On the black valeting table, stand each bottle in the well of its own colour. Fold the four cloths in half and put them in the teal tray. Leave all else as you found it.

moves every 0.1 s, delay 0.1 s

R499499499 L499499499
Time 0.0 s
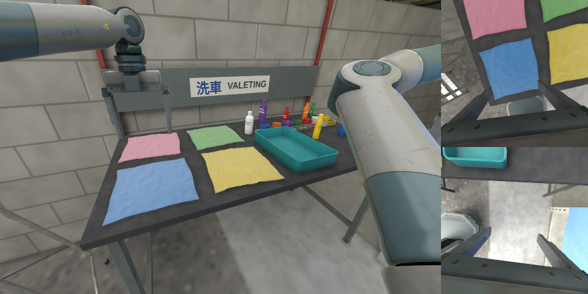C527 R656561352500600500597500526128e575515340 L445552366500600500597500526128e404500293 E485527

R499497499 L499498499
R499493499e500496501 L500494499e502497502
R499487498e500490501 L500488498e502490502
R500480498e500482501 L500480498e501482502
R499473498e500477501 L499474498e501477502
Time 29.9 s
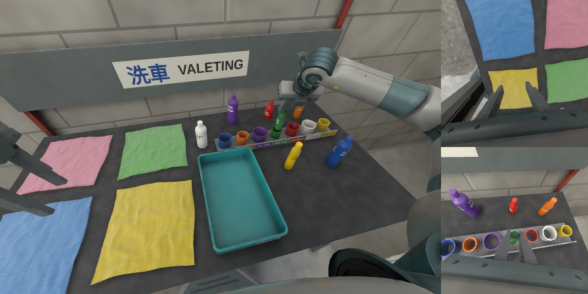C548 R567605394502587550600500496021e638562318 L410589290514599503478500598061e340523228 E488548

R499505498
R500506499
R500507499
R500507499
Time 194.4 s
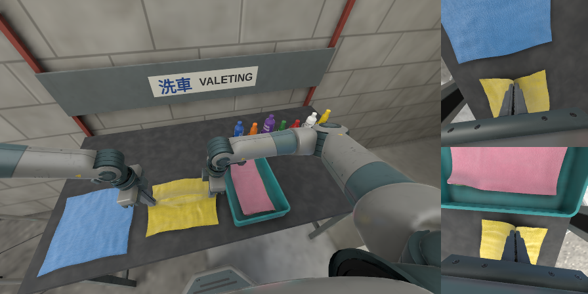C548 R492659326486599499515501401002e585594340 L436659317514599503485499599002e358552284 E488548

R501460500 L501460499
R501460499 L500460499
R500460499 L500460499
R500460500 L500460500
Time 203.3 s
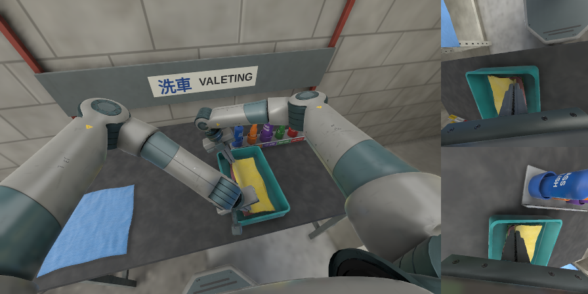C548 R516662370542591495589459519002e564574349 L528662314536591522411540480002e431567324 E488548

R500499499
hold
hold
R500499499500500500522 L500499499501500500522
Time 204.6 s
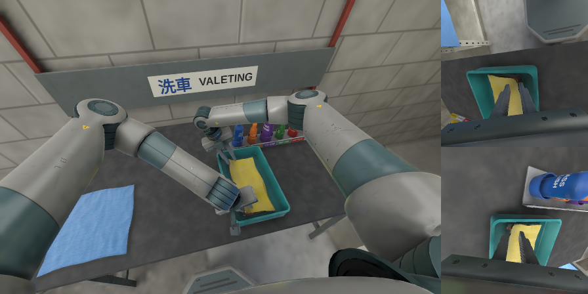C548 R514660370542591495589460520024e564573349 L527660314536590523411541480024e430566324 E488548

R486470495500501502500 L484470495499501503500e491464502
R486470496499506504500 L475470494499505504500e484458500
R487473496499511506503e499493502 L467473493499510506503e479453498
R490479496499516508500e509494501 L460480493499516508500e475452496
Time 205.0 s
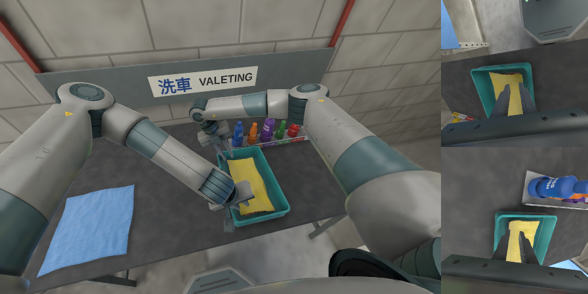C548 R511653369540591494590462519024e563569350 L522652313534591522409538481024e427557325 E488548

R493486496499519509504 L456486494499519509504e477452493
R496490496500520509500 L454490495499521509500e476452491
R496491495500521509505 L453492495500521509504e478453490
R496492493501521509500 L453492496501521509500
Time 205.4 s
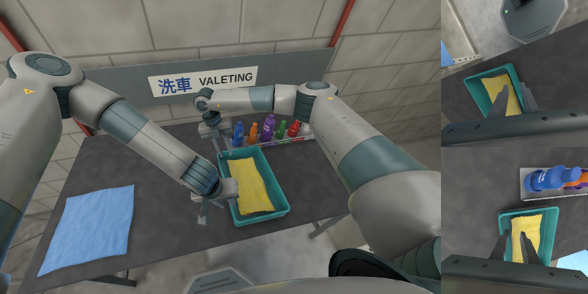C548 R508647368528595486596472499037e568568350 L507647311528595514404528502036e420541323 E488548

R495493492501522509505 L453493497501521509505
R494494489502522509500 L452494498502522509500
R492494487502522508504 L450494499502522509504e469478485
R490494485502522507500 L448495499502522508500e457492483
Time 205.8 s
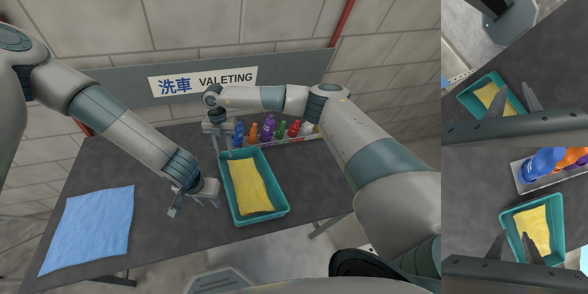C548 R506645365514597482595481475046e575569349 L492645310522597510405519526045e413529319 E488548

R486495483502522507500 L445496499502522507503e446505479
R482497480502522506500 L442498499503522506500e436515474
R479499477503522505500 L440499498503522506500e429523468
R475500475503522504500 L438500498503522505500e424528460
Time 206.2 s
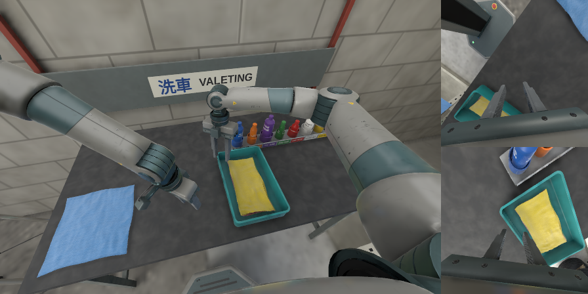C548 R503644361504598482588488454045e581570348 L476644310517598508412512546048e397528313 E488548

R473500473502522503503 L437501498502522504500e427527454
R470501471502522503500 L437502498502522503500e431524449
R469502469502522502500 L437503499502522503500e437522446
R468502468502522502500 L437503500502522503500e444516445
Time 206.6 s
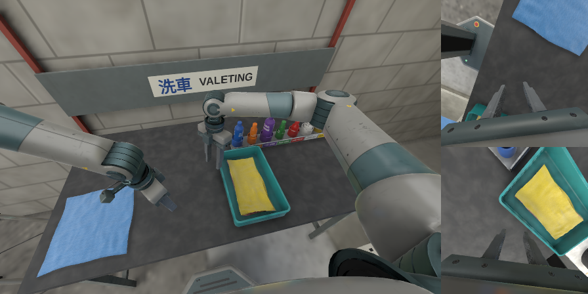C548 R495644353496599485574493434048e581572347 L457644310515599507426507566048e373536298 E488548

R466502466502522502500 L438503501503523503500e449517443
R464502466502522502500 L438503501503522502500e456511443
R461503466502521502500 L439503501503522502500e461515443
R457504466502519502500 L438504499502519502500e465513443
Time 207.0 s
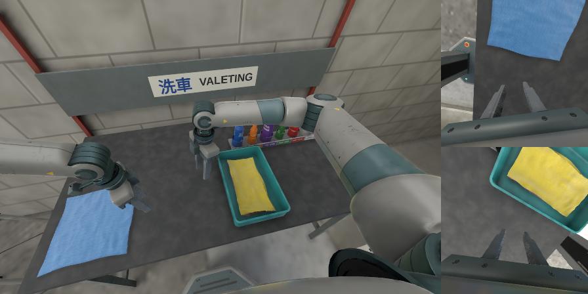C548 R482645341491599490553497415048e575575348 L434645311514599506447502585048e355541280 E488548

R454505467502517502500 L438504497502517502500e470511444
R450506469502514501500 L438505494501514502500e473510444
R447506472501511501500 L439506491501511501500e476515442
R445506474501507501500 L440506488501508501500
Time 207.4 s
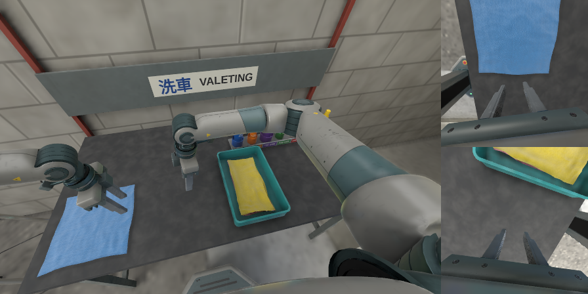C548 R467647331488599495537499407048e561579348 L413647310514599505463500593048e345545260 E488548

R444507476500505501500 L440507486501505501500
R444507477500504500500 L441507485500504501500
R444507478500503500500 L441507484500503501500
R443507478500503501500 L441507484500503501500
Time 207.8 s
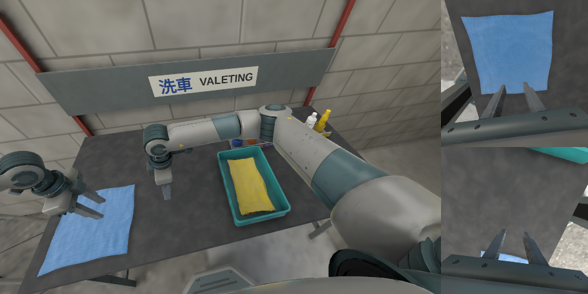C548 R449650323488599495531499405048e542583346 L394649306514599505469500595048e339549241 E488548

R443507478501503501500 L441508484500503501500
R443507478501503501500 L441508484500503500500
R444508478501503501500 L442508484500503500500
R447510479500503501500 L445510485500503501500e498503474
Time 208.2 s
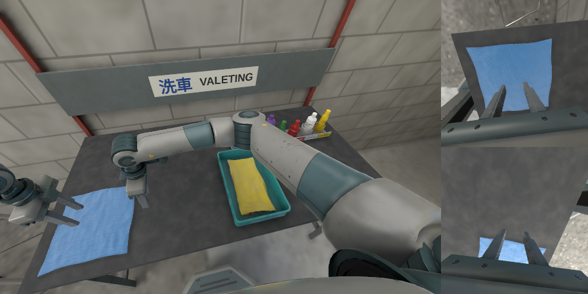C548 R430652317488599496528499404048e524584340 L375652301514599504473500596048e337552227 E488548

R452513481500503501500 L450513486500503501500e500503482
R460517485 L459517489
R470521489 L469521492
R481523492501501501500 L480523494500501501500
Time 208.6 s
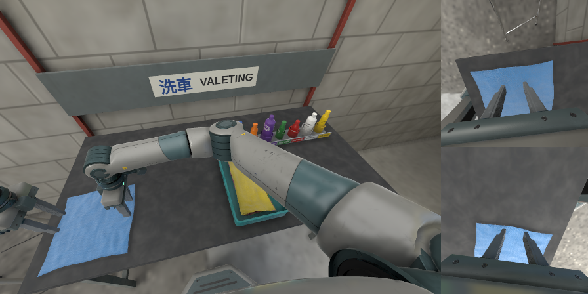C548 R415657311488599496525499403048e508586332 L359657297514599504476500597048e337553219 E488548

R489523495 L489522497
R495521497 L495521498
R498519498 L498519499
R499516499 L499516499
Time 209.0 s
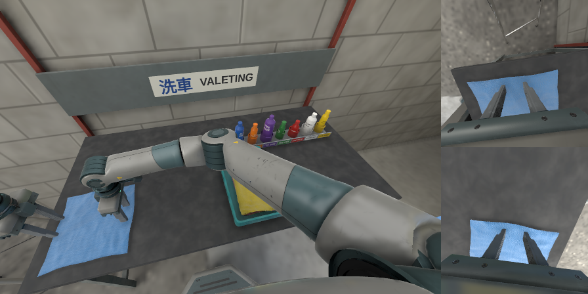C548 R410665309487599497524500403048e503590327 L354665296514599504476500597048e337555220 E488548

R499512499500500500500 L499512499
R500507499
hold
hold
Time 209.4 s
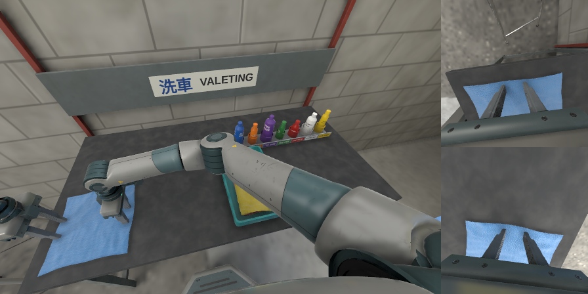C548 R410669309487599496524500403048e502592325 L354669296514599504476500597048e337556222 E488548

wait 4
R503499500 L503499500
hold
L503498500
hold
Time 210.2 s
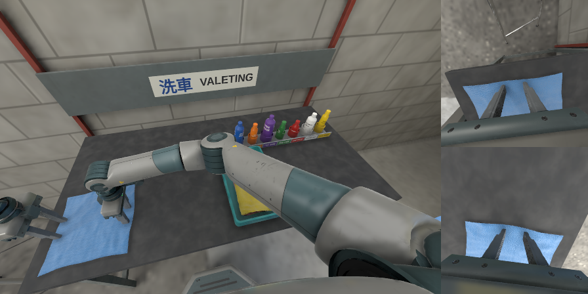C548 R410669309487599497524500403048e503592325 L354669296514599504476499597048e337556222 E488548

hold
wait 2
R501500500 L501500500
R501501500 L501501500
R501502500 L502502500
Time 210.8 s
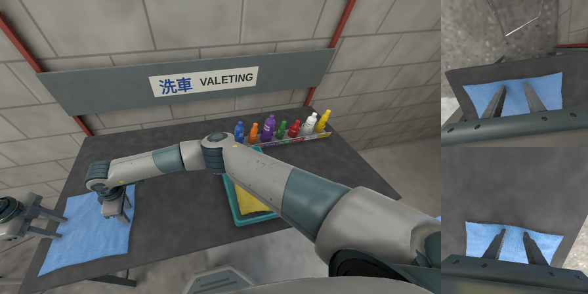C548 R410669309487599497524500403048e503592325 L354669296514599504476499597048e337556222 E488548

R501503499 L502502499
R500503499 L502502499
R500503499 L502502499
L502503499
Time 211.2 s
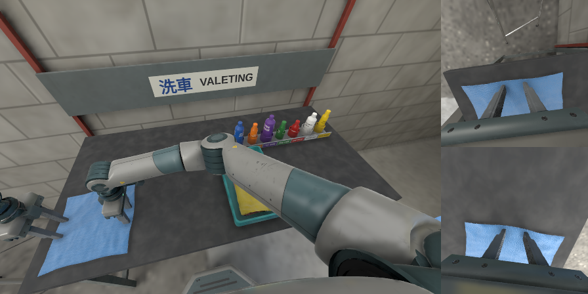C548 R410670310487599497524500403048e503593325 L354670296513599504476499597048e337556223 E488548

R500503499500500500493 L502503499500500500494
R501502499
L501502500
hold
R501502499500500501493 L501501500501500499493
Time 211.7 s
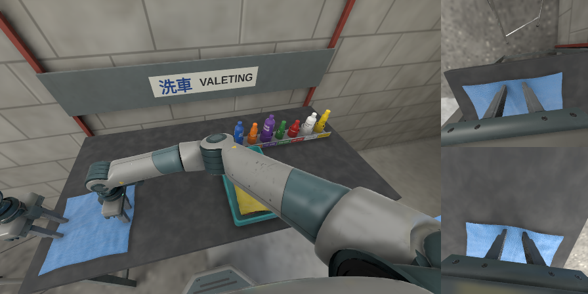C548 R410670310487599497524500403042e502593325 L354670296513599503476500597042e336556224 E488548

hold
R501502499500500500494 L501501500501500500493
L501501500500500500500
R501502500500500500493 L501502500500500500494
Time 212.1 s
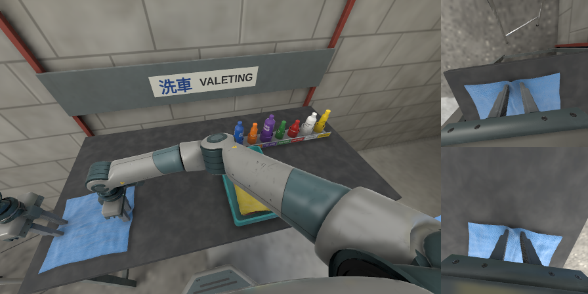C548 R410670310487599497524500403031e502593325 L354670296514599504476500597030e336556223 E488548

hold
R501501500500500500493 L501501500501500500493
hold
R501502500500500500493 L501501499500500500493
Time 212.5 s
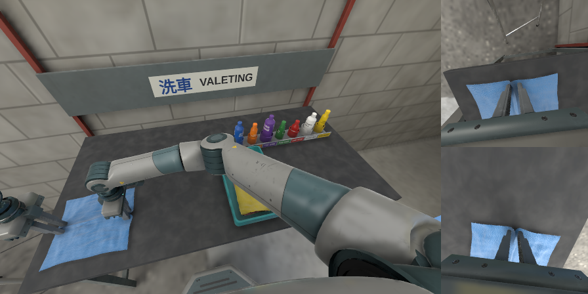C548 R410670310487599497524500403018e502593325 L354670297514599504476500597018e336556224 E488548

L501501499500500500500
R501502500500500500494 L501502500500500500494
R501502500500500500494 L501501500500500500494
hold
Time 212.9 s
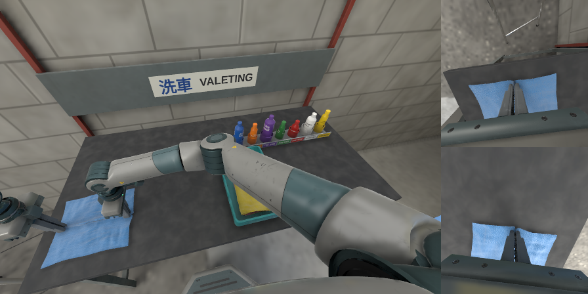C548 R410670310487599497524500403003e502593325 L354670296514599504476500597003e336556224 E488548

L501502500
hold
hold
L501501499
hold
hold
L501502500
hold
L501501500
hold
hold
hold
L501502500
hold
hold
L501501500
hold
hold
hold
hold
L501502500
hold
L501501500
hold
hold
hold
hold
L501502500
hold
L501501500
hold
hold
hold
hold
L501502500
hold
L501501500
hold
hold
hold
hold
L501502500
hold
L501501500
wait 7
R502499500 L501499500
R502496500500500501500 L501495500
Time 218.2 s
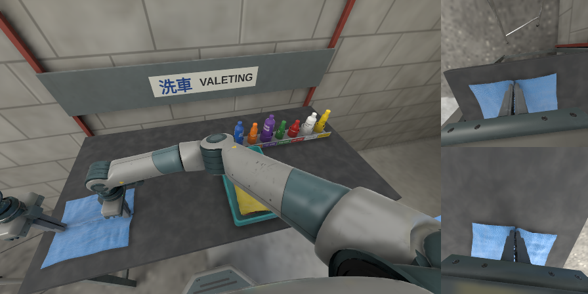C548 R410670310487599496524500403003e502593325 L354670297514599503476500597003e336556224 E488548

R502491500 L502490500
R502485500 L502484500
R503478499 L503478499
R503473499 L503473499
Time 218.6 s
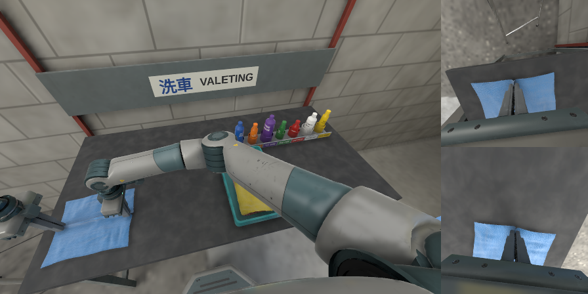C548 R410667310486599496524500403003e503592326 L355667296514599504476500597003e337556222 E488548

R503468499 L503468499
R503464500 L503464500
R503461500 L503461501
R504460501 L503460500
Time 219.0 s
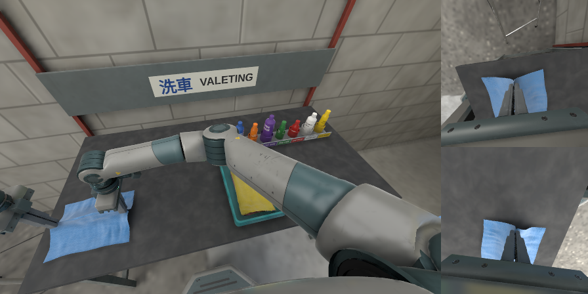C548 R411657310486599496524500403003e504587328 L355657297514599504476500597003e337554218 E488548

R504460500 L503460500
R504460501 L503460500
R504460500 L503460500
R504459501 L505459501
